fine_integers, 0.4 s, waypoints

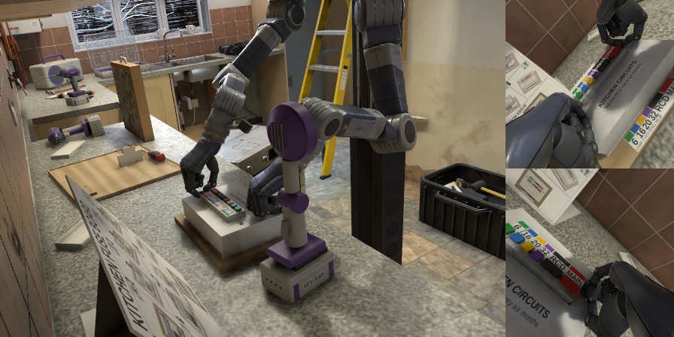R 570 126 975, 0 0 -100, 99 15 0, 0, tips 12 38 106, 22 55 109, 7 44 73, -9 41 64, -21 40 59. L 498 322 971, 0 -1 -100, -94 33 -1, 0, tips 18 -40 104, 19 -53 104, 7 -44 70, -10 -41 62, -21 -40 56. Base. Camera 868 1016 1402, -41 -83 -37, -87 48 -10
56986,12631,97461,20410,23850,48,0,1195,3829,10577,2245,5458,10859,672,4361,7279,-943,4064,6428,-2144,3967,5852,49818,32230,97070,-18213,25589,-106,0,1769,-4028,10392,1946,-5290,10433,672,-4357,6964,-993,-4132,6168,-2098,-4019,5594,0,0,0

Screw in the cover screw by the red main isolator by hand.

56926,12746,97283,20440,23848,40,0,1961,4267,10298,2037,4966,10549,673,4362,7331,-944,4063,6429,-2128,3969,5873,49815,32228,96270,-18286,25511,-22,0,1769,-3895,10576,1845,-5504,10722,665,-4364,6896,-998,-4126,6121,-2065,-4035,5551,-25,17,8
